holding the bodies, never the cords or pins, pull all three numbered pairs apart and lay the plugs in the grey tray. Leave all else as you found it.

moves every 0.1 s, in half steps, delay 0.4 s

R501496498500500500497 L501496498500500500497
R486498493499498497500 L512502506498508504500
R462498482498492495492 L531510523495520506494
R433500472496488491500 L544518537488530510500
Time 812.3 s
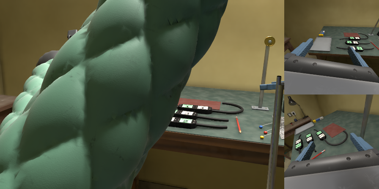C514 R622563525428523566568505573110e690576369 L466540459523515596594522474110e472554283

R414500466495484488494 L550520542487534511496
R399500460494482486500 L552520543487536511500
R394500456494480486494 L553522541487536511497
R395500454494480486500 L552520539487536511500
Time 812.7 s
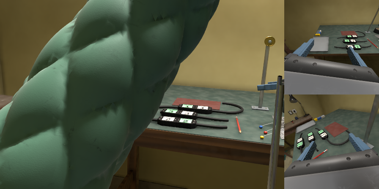C514 R617563523427525563566504575102e689576369 L470542462531519593591524465104e467553286

R394500453493478483495e474492536 L554520539487538511497
R396502457493480483500e471490542 L551520540487536511500
R393506458492480485494e464492542 L551520540487536511496
R393514459492480485500e457492543 L549520539487536511500
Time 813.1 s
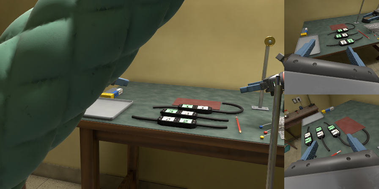C514 R595564515422535552556501583090e685576372 L481547472552531580576526441097e450548301

R395520463494480486495e454490544 L549520539487536511497
R400530468494480486500 L549520537487536511500
R405540470494480486500 L549520537486536513497
R421542479495484488500 L548522534486536513500
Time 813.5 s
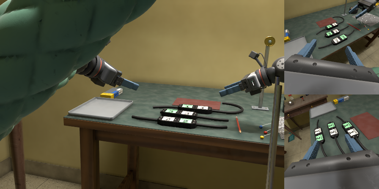C514 R572566506421547538543500590079e678575379 L491553481568542560555525421090e435542321

R438540485497490494500 L548524534487536511496
R463526492 L549526532487536511500
R487506495 L546528529487536511497
L545530526487536511500
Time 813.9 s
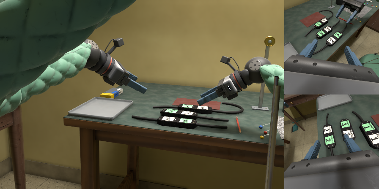C514 R551574500422557525530499595074e669574387 L501558490577553537531520407084e426536345

R502496496 L549534523487536511497
L546536520487536511500
L545540517487536511500
L544542516490528511500
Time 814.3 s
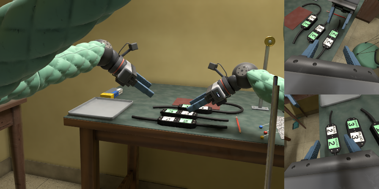C514 R544578498422559522528500596074e663574388 L511565497578561510504512401077e425532369

R501496498 L540540514495516506500
L528526508498506504500
L513510500
hold
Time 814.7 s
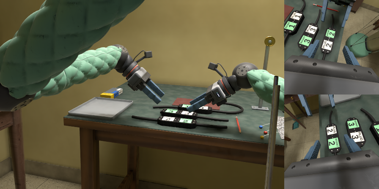C514 R544579498422559522528500596074e663574388 L520574502573567484477502403074e433535390

L501496498
hold
hold
L502496496
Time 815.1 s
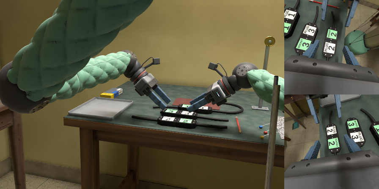C514 R544578498422559522528500596074e663574388 L525579504571568480473500404074e439538397

R502494496 L502494496
hold
L500494496
hold
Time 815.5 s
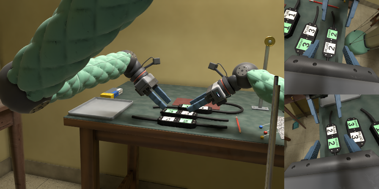C514 R544579499422559522528500596074e663574388 L525579504571568480473500404074e439538397

hold
R496516498 L506516497
R491536500 L509536496500502500500
R487548500e483500502 L513548493
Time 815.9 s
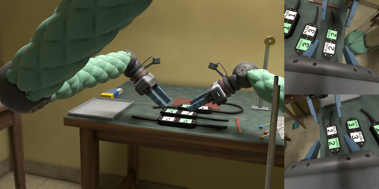C514 R544578498422559522528500596074e663574388 L525578504571568480473500404074e439538397

R486548502e483498502 L512548495
R487542500e483500502 L512544495
R490532497500502500500e483500502 L509534496
R496516498 L505520496
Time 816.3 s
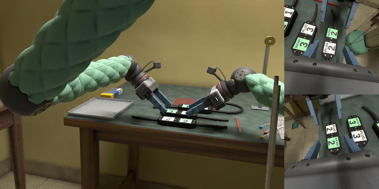C514 R543584499422559522528500596074e662574387 L526584503571568479472500404074e440539397

R500506500 L505506496
R501500498
hold
R501496498500500500466 L501496498502500501466
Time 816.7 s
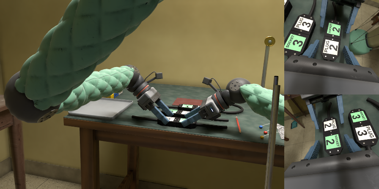C514 R540592499422559523528500596074e660575386 L528593503571568479472500404074e444543396

R501498498 L501498498
L501498498500500500500
hold
hold
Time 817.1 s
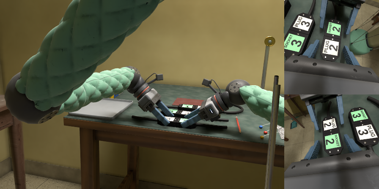C514 R540593499422559523528500596074e659575386 L528593503571568479472500404074e444543396

hold
R501490498 L501488498
R501480498 L501478498
R501470498 L501468498
R502470496 L499468497
R502478496 L493476501
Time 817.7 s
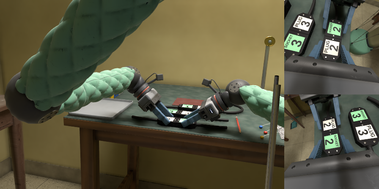C514 R540593499422559523528500596054e659575386 L528593503570568480472500404054e444543396

L485488503
L479494505
L474496507
L473494508
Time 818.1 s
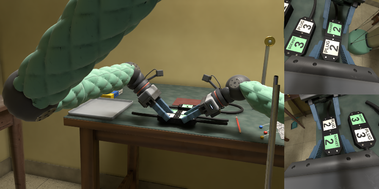C514 R540589499422559523528500596054e659574387 L528589503570568480472500404054e443542396

L471494508
L470494509
L468494510
L462494512
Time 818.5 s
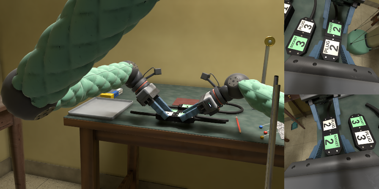C514 R538588499422558523529500596054e658574387 L526588503571567479472500404054e442541396

R523496494 L461492514
L477492506
hold
hold
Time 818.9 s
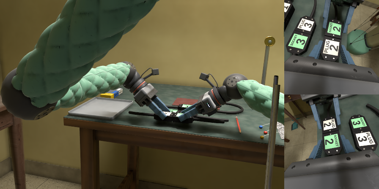C514 R537588499422558523528500596054e657574387 L524588503572566478471500404054e442541396

hold
hold
hold
L504496497
